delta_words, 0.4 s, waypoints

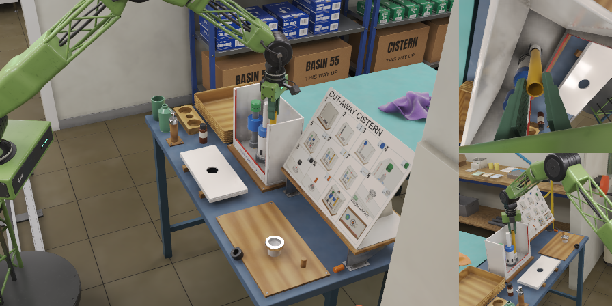R 144 910 1572, 0 100 0, -46 0 -89, 21. Base. Camera 1908, 0 56 83, 100 0 0

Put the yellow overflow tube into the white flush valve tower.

R down 10 close 21 B500500500
